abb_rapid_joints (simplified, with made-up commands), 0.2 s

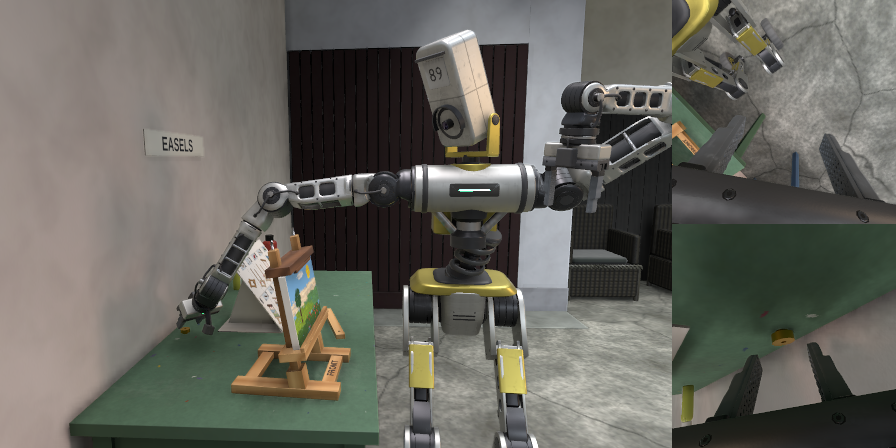R joints 0 88 -67 60 62 -50 -46, 55 -796 729, -47 -61 -64, 79 -61 0, 48. L joints 147 49 -111 124 138 -91 21, 270 165 1103, -9 -3 -99, 73 67 -9, 78. Torso joints 366. Base. Camera 1239 -180 1198, -98 -14 -14, -14 99 -1
T_ROB_R: MoveAbsJ [-0.1,87.8,-66.6,60.4,62.0,-49.9,-46.3], v10, fine, tool0;
T_ROB_R: g_MoveTo 48.0;
T_ROB_L: MoveAbsJ [146.6,48.8,-110.7,123.9,138.3,-91.4,21.3], v10, fine, tool0;
T_ROB_L: g_MoveTo 77.9;
Set_torso [366.4];
Set_base [0.0,0.0,0.0];

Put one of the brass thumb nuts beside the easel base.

T_ROB_R: MoveAbsJ [-0.3,86.7,-66.7,58.4,62.3,-49.0,-47.2], v40, fine, tool0;
Set_base [-0.2,0.0,0.0];
